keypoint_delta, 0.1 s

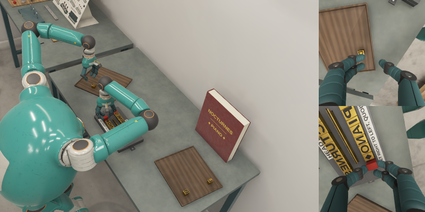R -129 1281 1151, 1 100 1, -96 1 -27, 15, tips 0 -17 145, 12 18 147, -12 10 144. L -246 1211 1373, -1 100 0, -57 0 -82, 31, tips 0 25 145, 12 -24 147, -12 -23 147. Base. Camera 1336, 9 71 70, 99 -12 0

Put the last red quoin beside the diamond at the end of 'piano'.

R502504497487499497515499505t500506498i500489496m500500500 L500500500497500496503500504t500500500i500500500m500500500 B500500500
